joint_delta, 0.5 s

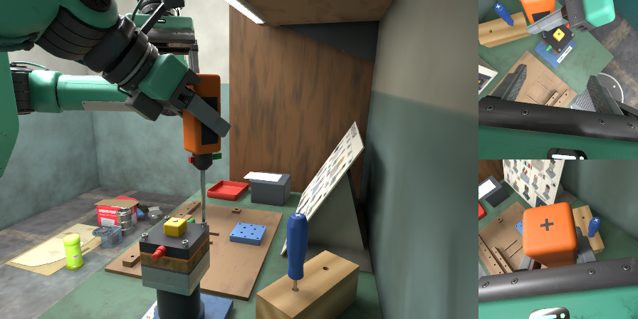R joints 111 47 -102 111 -102 41 -147, 658 -103 325, 60 52 -61, 66 -75 1, 42. L joints 86 17 -53 98 87 -100 8, 567 -26 376, 15 -42 -89, -94 -34 0, 90. Torso joints 641. Base. Camera 736 -549 387, -8 97 -24, 100 8 1

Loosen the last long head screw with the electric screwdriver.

R506499506496519510491490 L500500500501500500501500 B500500500
